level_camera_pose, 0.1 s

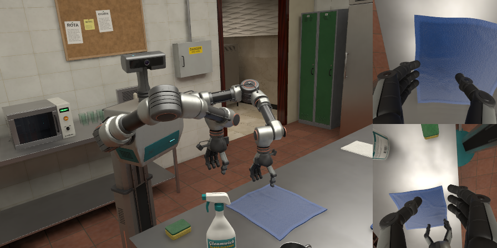R 92 586 1216, 0 100 0, -48 0 88, 53, tips 0 -36 144, 23 34 146, 0 34 146, -23 34 146. L 318 727 1338, 0 100 -1, 57 -1 -82, 75, tips 0 52 145, 23 -38 147, 0 -40 147, -23 -41 147. Base. Camera 821, -2 30 96, 100 8 0
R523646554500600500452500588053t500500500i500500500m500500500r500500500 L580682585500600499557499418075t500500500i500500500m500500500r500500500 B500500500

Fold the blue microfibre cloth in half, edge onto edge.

R528655560500600500447500585053 L585682593500600499557499418062t500489500i500503500m500504500r500505500
